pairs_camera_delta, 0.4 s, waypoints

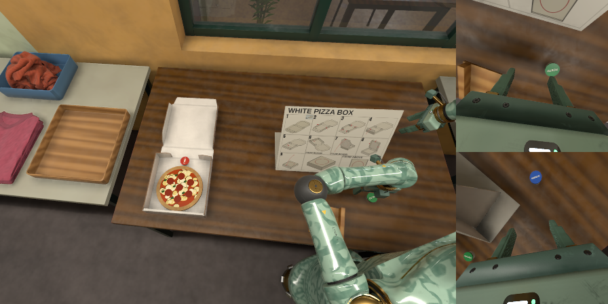R 726 -112 976, -27 17 95, 66 -68 31, 68. L 528 153 920, 2 43 90, 100 5 -5, 68. Base. Camera 997, -3 -43 -90

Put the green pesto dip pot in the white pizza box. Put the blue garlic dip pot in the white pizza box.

R: position x=-19 y=-46 z=+67 rotation rx=+0.5 ry=-0.3 rz=-0.5 | L: position x=+35 y=+2 z=+4 rotation rx=+0.1 ry=+0.5 rz=-0.3 | base forward=+0 left=+0 turn_left=+0.0
